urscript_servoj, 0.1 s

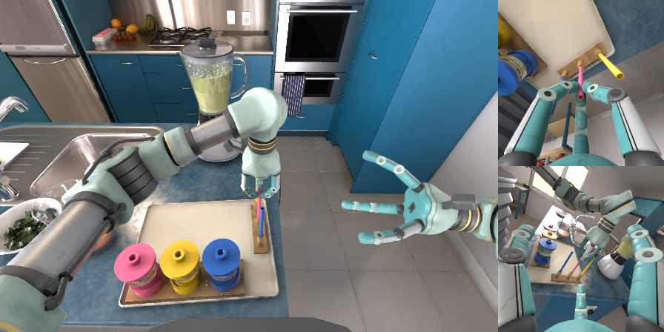R joints 3 49 6 116 153 -74 48, 393 -211 292, 21 98 1, 98 -21 0, 142, tips 0 -82 146, 71 41 147, -71 41 146. L joints 75 5 -70 82 121 -134 -59, 514 -29 172, 0 0 -100, 100 -1 0, 5, tips 0 10 147, 9 -5 147, -9 -5 147. Torso joints 503. Base. Head 0 43. Camera 109 -3 644, 73 0 -68, 0 -100 0
servoj([0.0599, 0.8628, 0.1027, 2.0319, 2.6702, -1.2970, 0.8349]) # right
rq_move(0) # right
set_thumb([0.000, -0.082, 0.146]) # right
set_index([0.071, 0.041, 0.147]) # right
set_middle([-0.071, 0.041, 0.146]) # right
servoj([1.3106, 0.0858, -1.2173, 1.4271, 2.1180, -2.3404, -1.0342]) # left
rq_move(246) # left
set_thumb([0.000, 0.010, 0.147]) # left
set_index([0.009, -0.005, 0.147]) # left
set_middle([-0.009, -0.005, 0.147]) # left
set_torso([0.503])
set_base([0.000, 0.000, 0.0000])
set_head([0.0008, 0.7501])

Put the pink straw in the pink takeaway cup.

set_thumb([0.000, -0.081, 0.147]) # right
servoj([1.3147, 0.0862, -1.2187, 1.4287, 2.1234, -2.3411, -1.0310]) # left
rq_move(255) # left
set_thumb([0.000, 0.002, 0.142]) # left
set_index([-0.002, 0.002, 0.140]) # left
set_middle([0.002, 0.001, 0.140]) # left
set_base([0.000, 0.000, 0.0003])
